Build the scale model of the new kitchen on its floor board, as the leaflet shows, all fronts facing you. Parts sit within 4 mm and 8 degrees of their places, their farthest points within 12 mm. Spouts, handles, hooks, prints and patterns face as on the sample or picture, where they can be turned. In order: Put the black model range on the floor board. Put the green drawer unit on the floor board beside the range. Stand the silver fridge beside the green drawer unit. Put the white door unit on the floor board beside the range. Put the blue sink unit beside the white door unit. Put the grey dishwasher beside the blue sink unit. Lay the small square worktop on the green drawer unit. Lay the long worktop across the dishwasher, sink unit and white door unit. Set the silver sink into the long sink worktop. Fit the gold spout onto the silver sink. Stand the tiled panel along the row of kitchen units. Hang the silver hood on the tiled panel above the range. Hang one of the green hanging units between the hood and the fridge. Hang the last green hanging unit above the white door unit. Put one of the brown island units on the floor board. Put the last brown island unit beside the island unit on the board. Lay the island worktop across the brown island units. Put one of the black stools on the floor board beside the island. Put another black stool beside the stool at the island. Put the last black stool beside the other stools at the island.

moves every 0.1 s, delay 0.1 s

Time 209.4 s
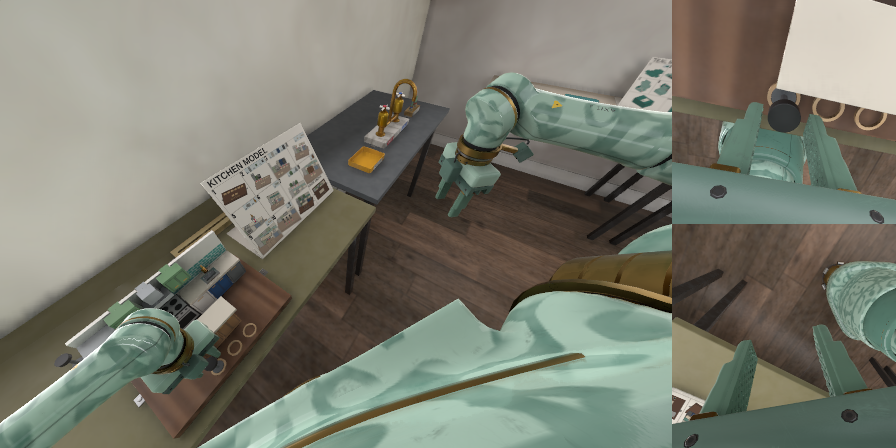C550 R563594341500600500518500402048e620540296 L426643272501600502555498583035e381587213 E474550

L466459482500491500500
L452466475499489500500
L443476472499487500500
L437483474499485500500
L434489480499484500500
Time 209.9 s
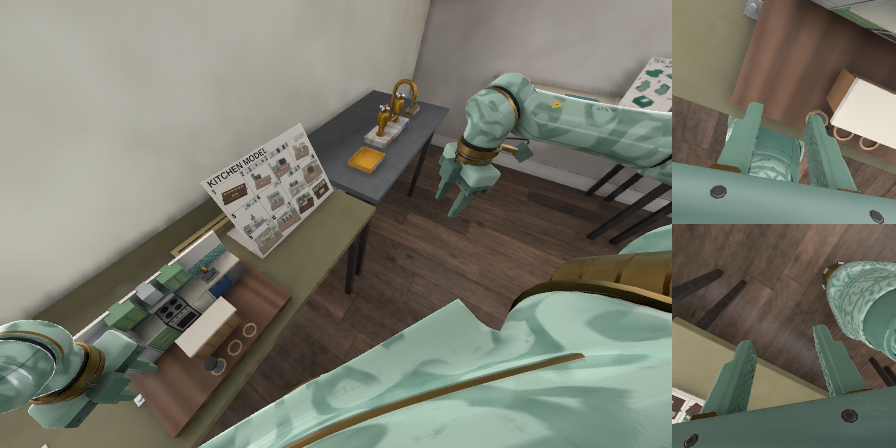C550 R563594341500600500518500402048e620540297 L397626259500600502533498594035e369564194 E474550

L432494487499484500500
L432498496499484500500
L432501505500484500500
L432505514500484501500
L435510521499485501512
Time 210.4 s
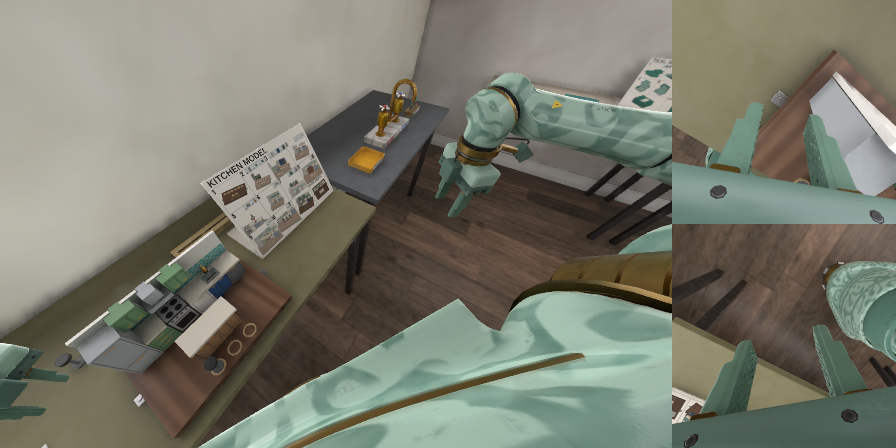C550 R563594341500600500518500402048e620540296 L365627260500600501507499600035e368555189 E474550

L440517527499486501500
L444524530500486501500
L455533527500488501500
L468539521499491501500
L483536513499495502500
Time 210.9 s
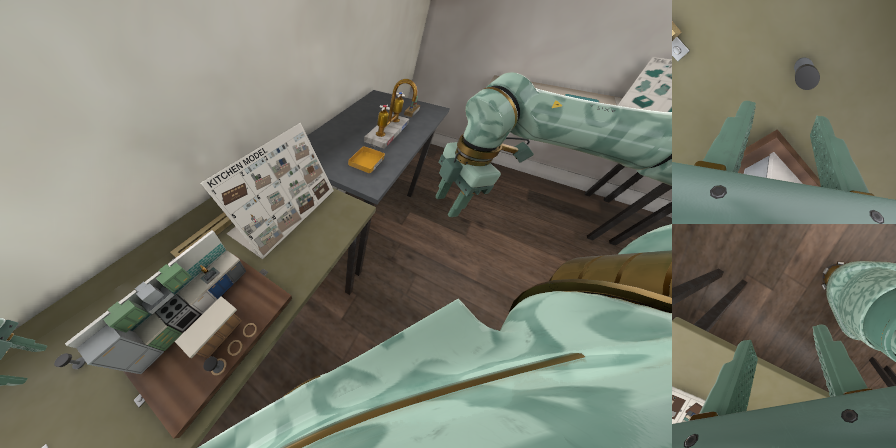C550 R563594341500600500518500402048e620540296 L337643275502600500483501599047e371571212 E474550

L494526506500498502500
L499513502
hold
L501501501
hold
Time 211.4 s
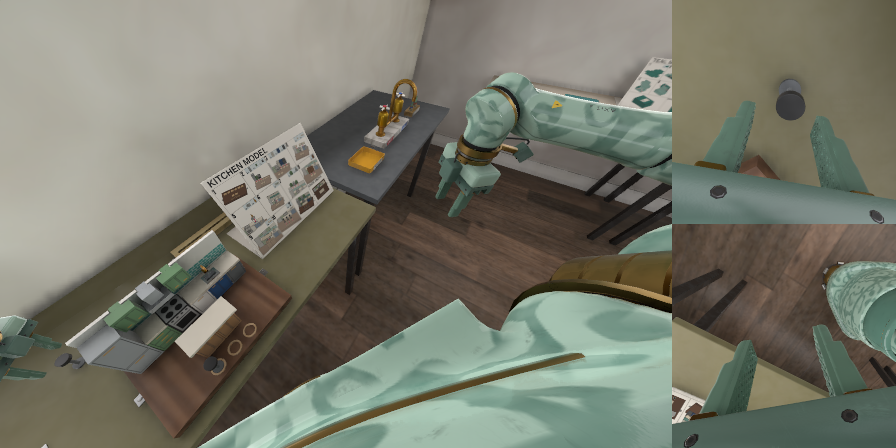C550 R563594341500600500518500402048e620540296 L336648276500600500482500598047e373574216 E474550

L501501500
L500506502501499500500
L499513504
L499518503501500500500
L500519502
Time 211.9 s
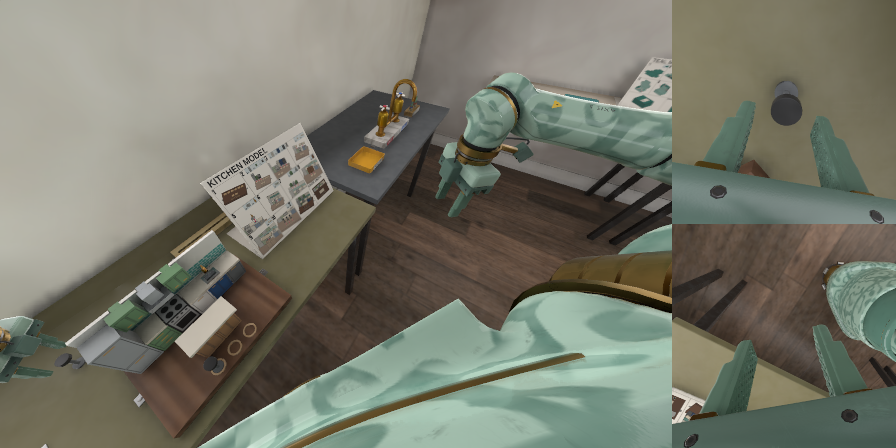C550 R563594341500600500518500402048e620540296 L336653277500600501482499598047e375576219 E474550

L500515500
L501510500
L500505499
hold
hold
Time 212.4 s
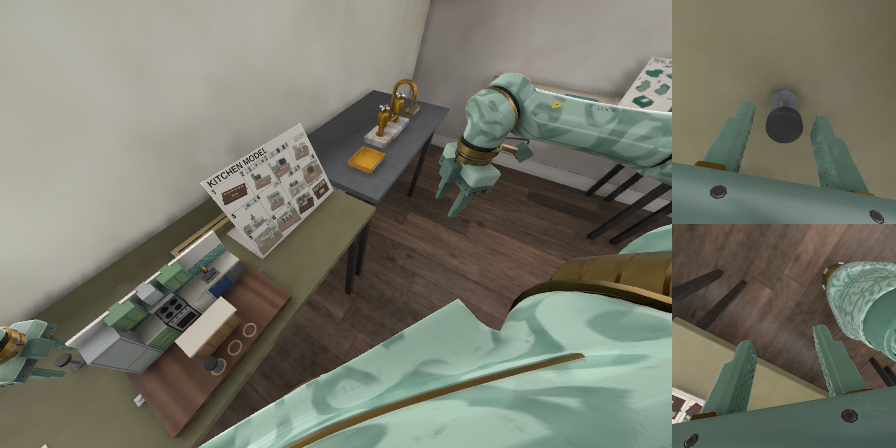C550 R563594341500600500518500402048e620540296 L336658277500600501482499598047e377578222 E474550

L500499500500500500474
hold
hold
hold
hold
L500494500
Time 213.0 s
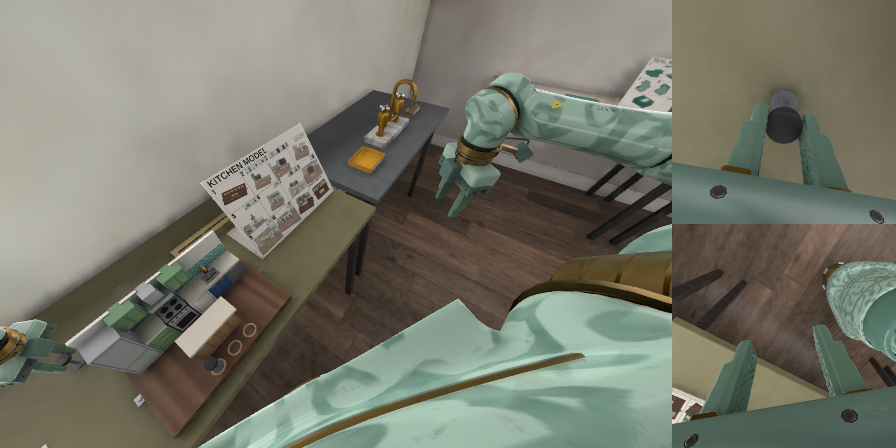C550 R563594341500600500518500402048e620540296 L336658277500600501482499598026e377578222 E474550

L500487500
L500478500
L500472499
L500475500500500500500
L500483500
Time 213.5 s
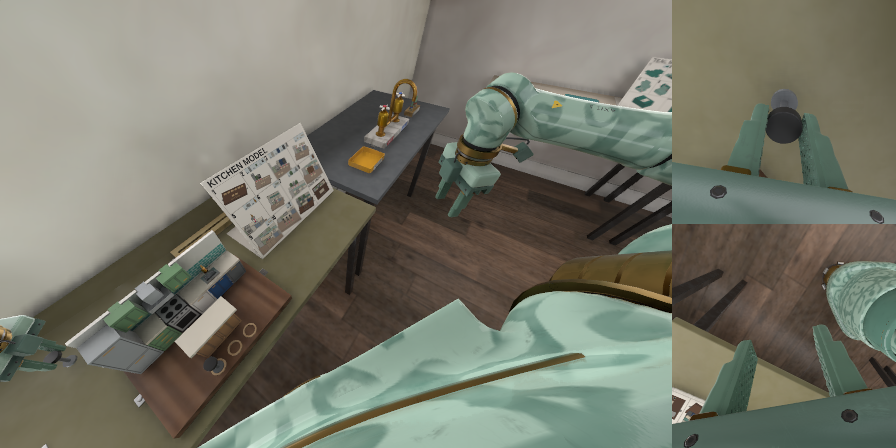C550 R563594341500600500518500402048e620540296 L336648277500600501482499598026e373574217 E474550

L500491500
hold
hold
hold
B500499502
B501496507
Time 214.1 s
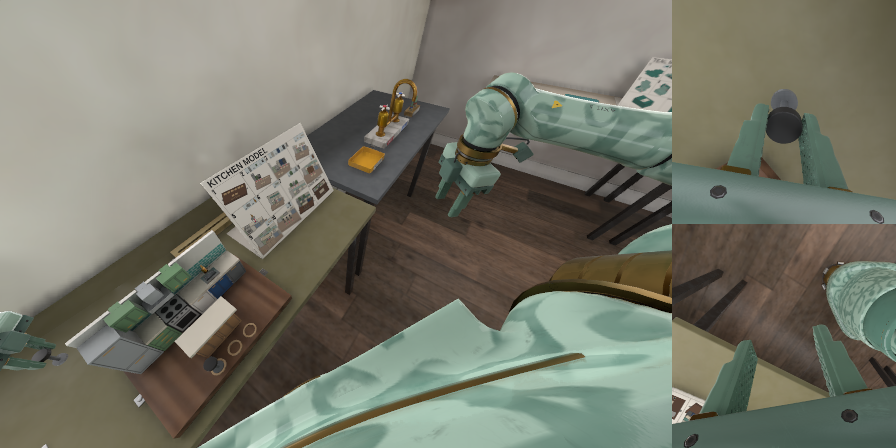C550 R563594341500600500518500402048e620540297 L336645277500600501482499598026e373573216 E474550

B502492515
B502488523
B503484531
B504480538
B505476546
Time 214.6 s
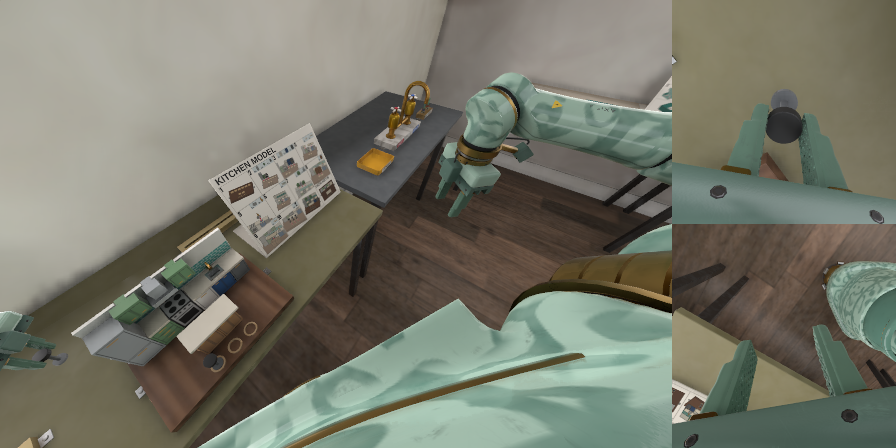C550 R563594341500600500518500402048e620540299 L336645277500600501482499598026e374573215 E474550

B506472553
B507469559
B507467563
B508464569
B509461574
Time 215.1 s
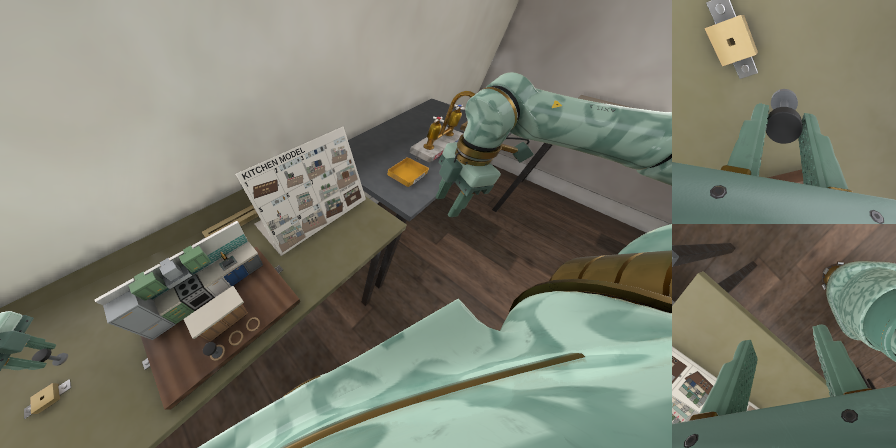C550 R563594341500600500518500402048e620540301 L336645277500600501482499598026e375573214 E474550

B510460577
B510458580
B511456584
B511456584
B511456585
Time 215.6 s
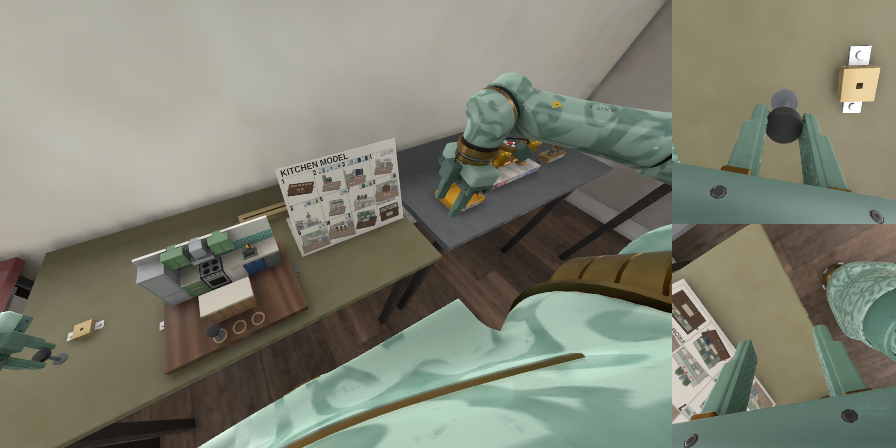C550 R563594341500600500518500402048e620540302 L336645277500600501482499598026e375573214 E474550

B511456585
B511457583
B510458582
B510458581
B510460577
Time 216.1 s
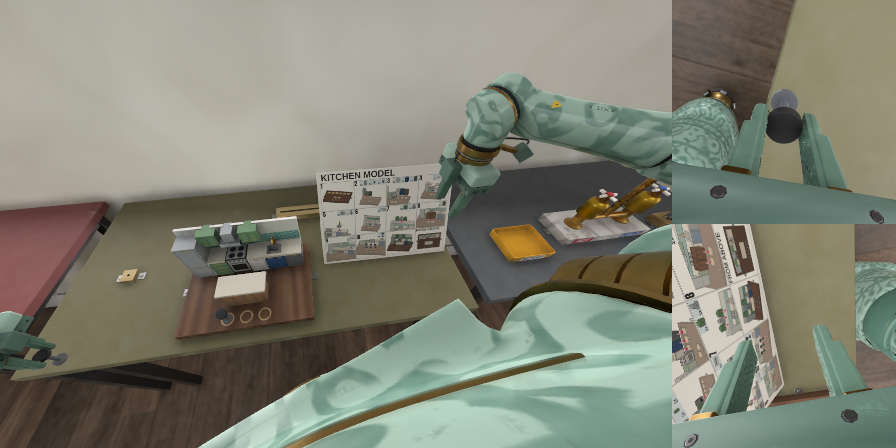C550 R563594341500600500518500402048e620540296 L336645277500600501482499598026e373573216 E474550

B509461573
B508464568
B508467563
B507470557
B506473552
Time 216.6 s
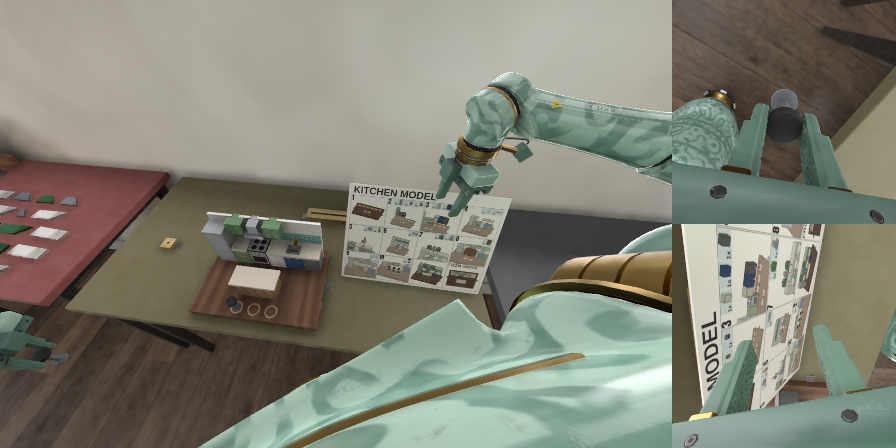C550 R563594341500600500518500402048e620540300 L336645277500600501482499598026e374573215 E474550

B505477544
B504481537
B503485529
B502489522
B501493514
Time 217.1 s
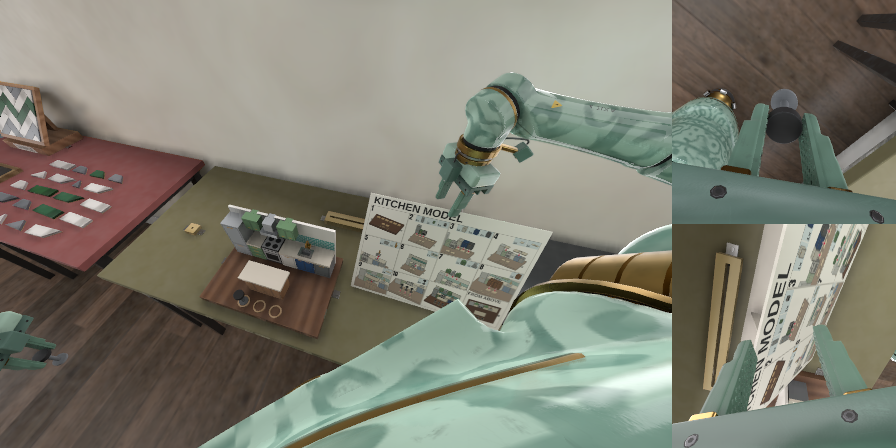C550 R563594341500600500518500402048e620540296 L336645277500600501482499598026e373573216 E474550

hold
hold
hold
hold
hold
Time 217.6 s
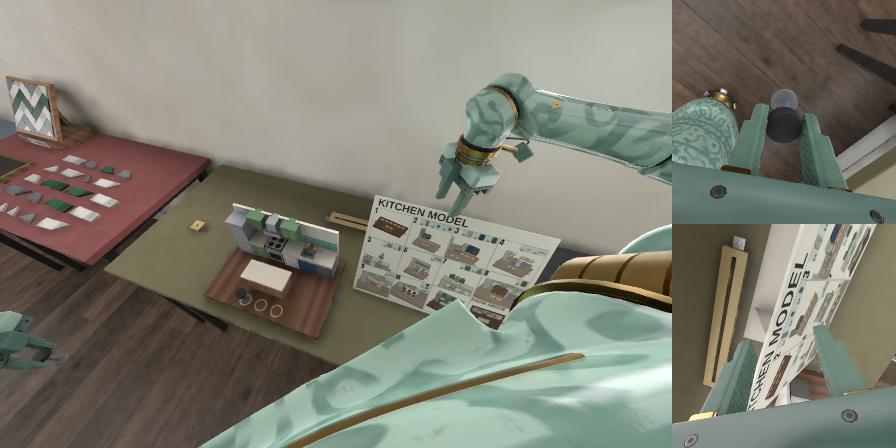C550 R563594341500600500518500402048e620540296 L336645277500600501482499598026e373573216 E474550

L506494502500502500500
L514488504500506500500
L530484508500513501500
L546484513500520501500
L558485517499527501500
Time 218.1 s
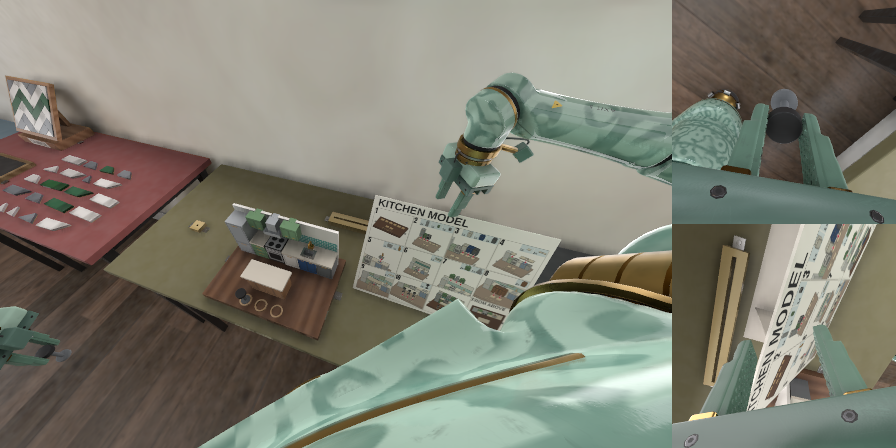C550 R563594341500600500518500402048e621540296 L345640280498600502495498600026e372572212 E474550

L563487519499532500500
L565490520500536500500
L565491520500539501500
L565492520501541501500
L566492520501543501500
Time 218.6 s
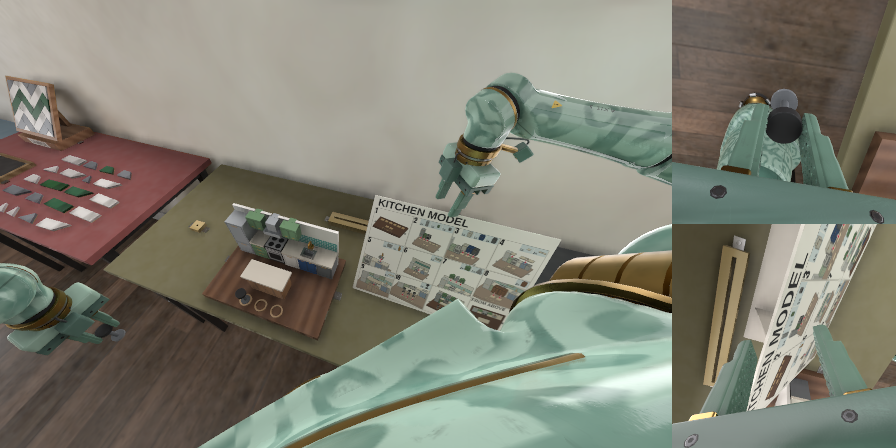C550 R563594341500600500518500402048e620540296 L378634289496600503555500583026e374575216 E474550

L565493520501543501500
L566493520501542501500
L565495520501540500500
L566496520502540500500
L566499519502537500500e526517534
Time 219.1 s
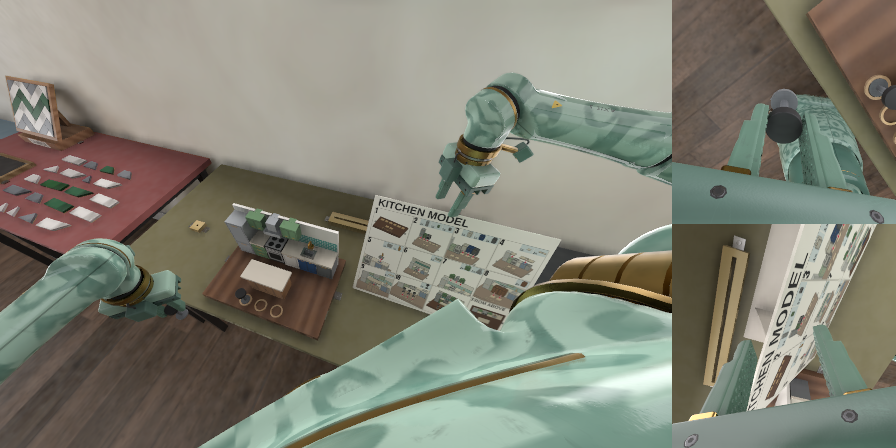C550 R563594341500600500518500402048e620540296 L417630300499600508599500514026e382581232 E474550

L566502519502533499500e531517534
L560508517501527499500e532516530
L549515514501521499500
L531527508501514500500
L515535503501508500500
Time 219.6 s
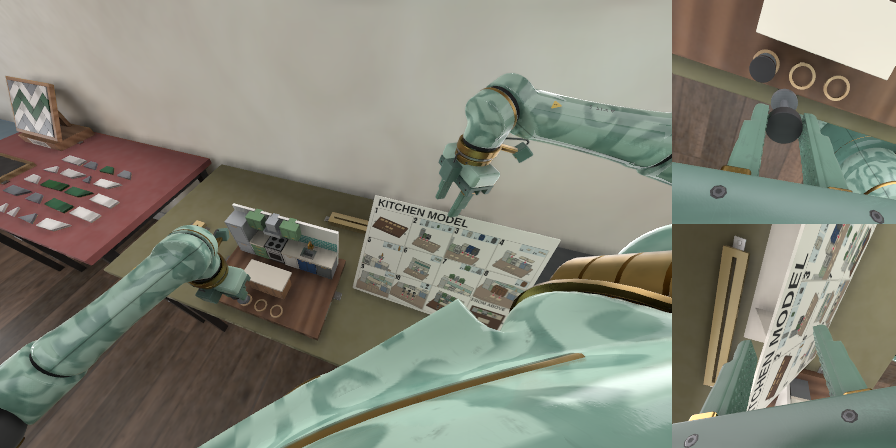C550 R563595341500600500518500402048e620540296 L443635307503600509595500470026e397590245 E474550

L505533500
L500525499
L499513499
hold
L499500500
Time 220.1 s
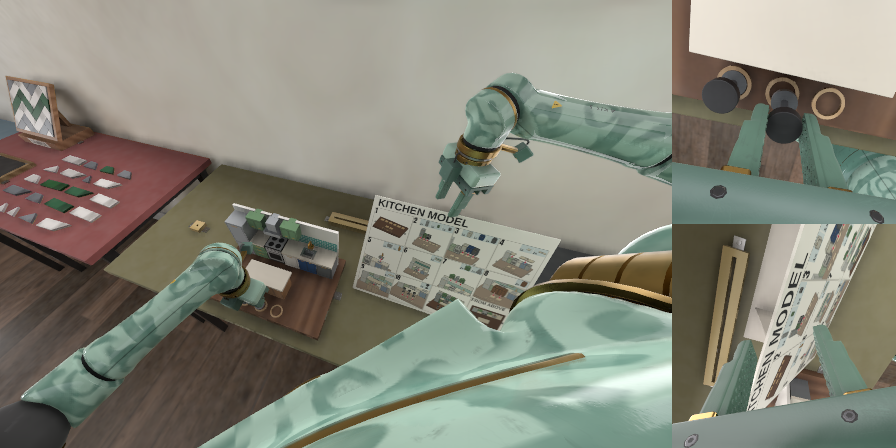C550 R563594341500600500518500402048e620540296 L446648308504599510594500466026e401594243 E474550

hold
hold
L499501501501500500500
L499502503
L499503502
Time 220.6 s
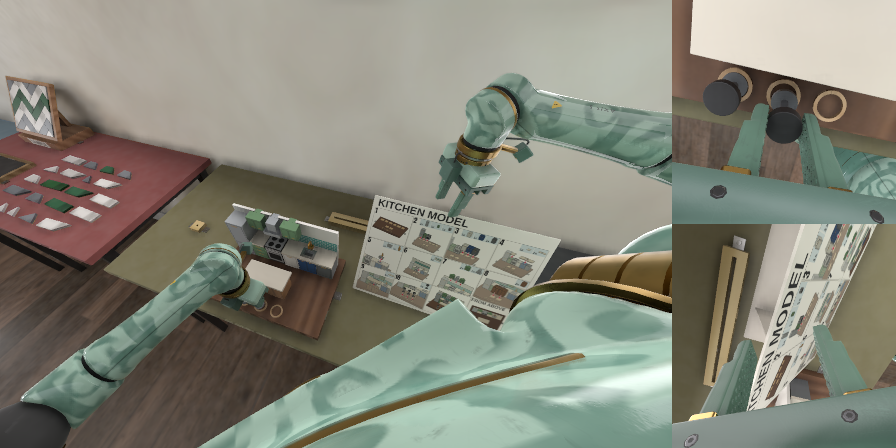C550 R563594341500600500518500402048e620540296 L446648308504599511594500466026e401594243 E474550

L500504501
L500504500
L500504500
L500503499
L500502498
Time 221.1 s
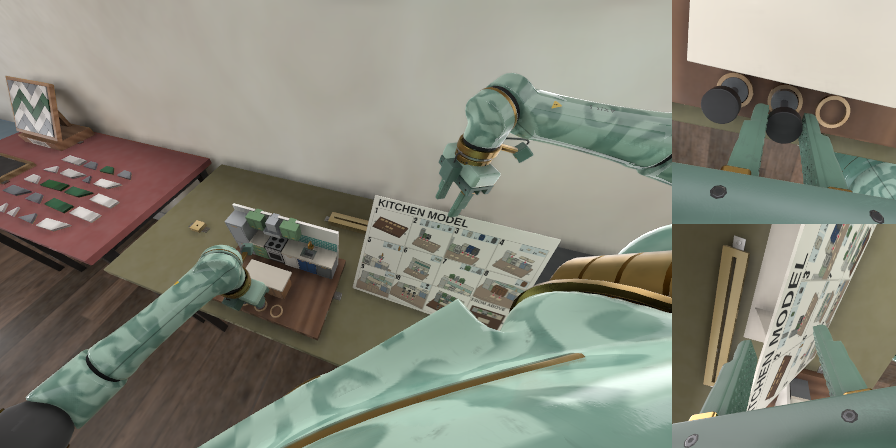C550 R563594341500600500518500402048e620540296 L446650309504599511594500466026e402595243 E474550

L500501499498500501500
L500502500495500501500
L501502502493500502500
L501502503493500503500
hold
